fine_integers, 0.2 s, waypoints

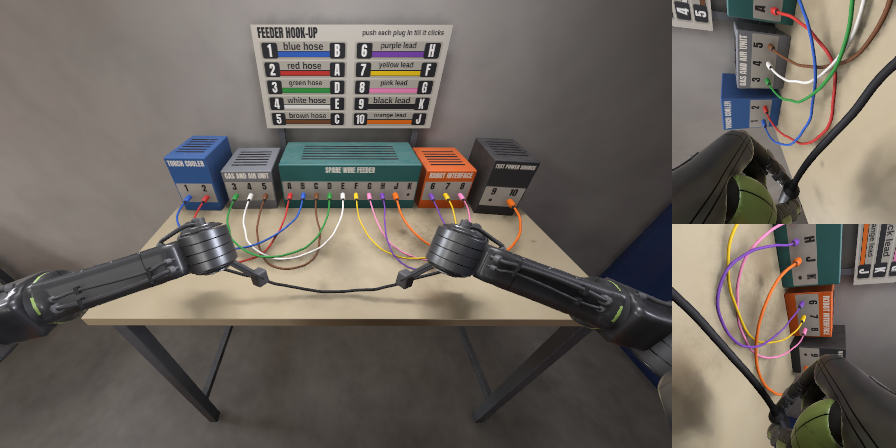R 485 -292 113, 2 -70 -71, 100 1 1, 5, tips 15 33 124, 16 61 125, 7 45 63, -10 42 56, -22 42 51. L 480 319 115, 0 71 -71, -100 -2 -1, 4, tips 15 -34 124, 16 -61 125, 7 -45 63, -10 -42 57, -22 -42 51. Base. Camera 109 2 518, 79 1 -62, 1 -100 0
48519,-29165,11276,17490,17673,-7090,455,1514,3314,12371,1641,6056,12468,651,4482,6297,-1046,4238,5583,-2217,4204,5054,47975,31943,11462,-17758,17389,7213,410,1519,-3356,12393,1607,-6081,12513,659,-4451,6269,-1041,-4215,5655,-2170,-4162,5125,0,0,0

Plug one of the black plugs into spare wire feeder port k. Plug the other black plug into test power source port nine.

48280,-28921,11472,17485,17658,-7086,0,1887,6226,11108,2099,3182,11078,650,4484,6287,-1067,4257,5573,-2146,4121,5111,47737,32193,11504,-17772,17394,7187,0,1911,-6422,10994,2126,-3092,11024,657,-4453,6259,-1062,-4235,5642,-2126,-4164,5107,1270,-1151,2
